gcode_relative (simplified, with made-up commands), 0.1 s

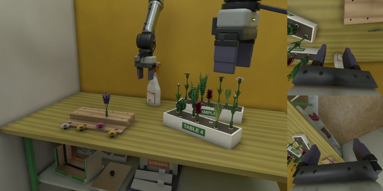R 605 57 387, 0 0 -100, 0 -100 0, 94. L 72 432 228, 1 0 -100, -99 -12 -1, 48. Base. Camera 753 -421 454, -60 74 -28, 78 63 1

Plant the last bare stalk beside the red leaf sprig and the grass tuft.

T2 G91 G1 X-16.5 Y-4.6 Z-6.8 A-0.1 B-0.1 C-4.2 S44.1
